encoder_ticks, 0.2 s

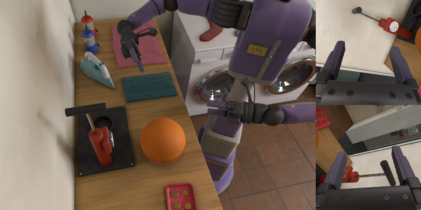R joints 109 113 -120 78 -12 70 -172, 261 -419 1309, 75 63 -21, 36 -12 93, 68. L joints 71 26 -87 93 -32 19 -148, 361 -128 1309, 8 -98 -16, -36 12 -93, 68. Torso joints 657. Camera 834 -152 1904, -57 -19 -80, -34 94 2
3284,3333,684,2938,1908,2845,89,68,2854,2341,1056,3103,1688,2259,360,68,657

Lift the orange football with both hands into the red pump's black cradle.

3285,3337,696,2940,1901,2849,99,68,2848,2342,1071,3111,1643,2260,401,68,633
